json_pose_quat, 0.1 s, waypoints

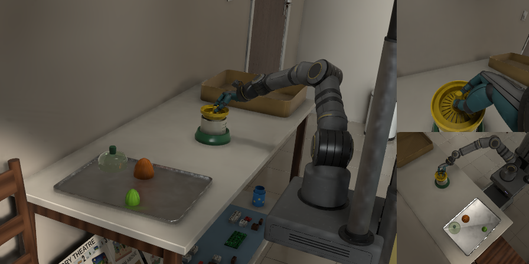R 564 -358 124, 53 42 -74, 64 -77 1, 4, tips 13 28 104, 13 52 105, 6 38 53. Base. Camera -130 1354 782, 38 -85 -38, -90 -43 6
{"arm": {"position": [0.564, -0.358, 0.124], "rotation": [0.117, -0.877, -0.317, -0.343], "gripper": 0.004, "thumb": [0.013, 0.028, 0.104], "index": [0.013, 0.052, 0.105], "middle": [0.006, 0.038, 0.053]}, "base": [0.000, 0.000, 0.000]}

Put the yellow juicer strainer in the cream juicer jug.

{"arm": {"position": [0.564, -0.357, 0.114], "rotation": [0.123, -0.876, -0.318, -0.340], "gripper": 0.001, "thumb": [0.013, 0.038, 0.101], "index": [0.014, 0.043, 0.102]}}
